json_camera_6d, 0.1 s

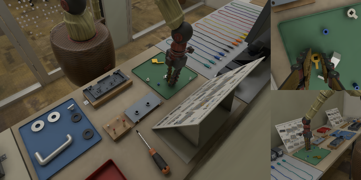R 185 -51 851, 1 63 78, -51 -67 54, 20. Base. Camera 1479, -1 -63 -77
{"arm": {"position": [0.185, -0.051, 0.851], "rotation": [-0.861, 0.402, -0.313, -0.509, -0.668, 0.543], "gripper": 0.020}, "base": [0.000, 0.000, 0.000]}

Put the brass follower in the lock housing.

{"arm": {"position": [0.185, -0.059, 0.842], "rotation": [-0.861, 0.402, -0.313, -0.509, -0.668, 0.543], "gripper": 0.011}, "base": [0.000, 0.000, 0.000]}
